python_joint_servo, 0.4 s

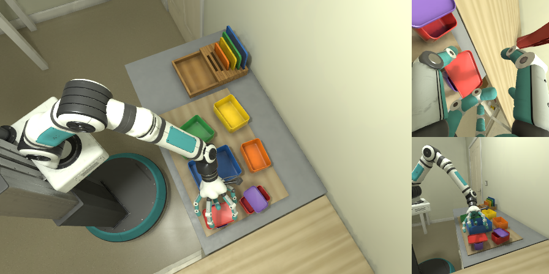R joints 48 38 107 104 -45 22, 322 -547 130, -33 -66 -67, -94 24 23, 134, tips 0 -76 147, 68 -22 147, 42 58 147, -45 63 147, 17 6 113. Torso joints 733. Base. Camera 227 -546 1104, 26 23 -94, 71 -71 2
arm.servo_j([0.835, 0.655, 1.866, 1.817, -0.790, 0.392])
arm.gripper.move(0.134)
arm.move_thumb(0.000, -0.076, 0.147)
arm.move_index(0.068, -0.022, 0.147)
arm.move_middle(0.042, 0.058, 0.147)
arm.move_ring(-0.045, 0.063, 0.147)
arm.move_little(0.017, 0.006, 0.113)
torso.move(0.733)
base.move(0.000, 0.000, 0.000)

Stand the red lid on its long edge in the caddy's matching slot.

arm.servo_j([0.839, 0.701, 1.858, 1.776, -0.780, 0.445])
arm.move_index(0.067, -0.022, 0.147)
arm.move_little(0.018, 0.006, 0.114)
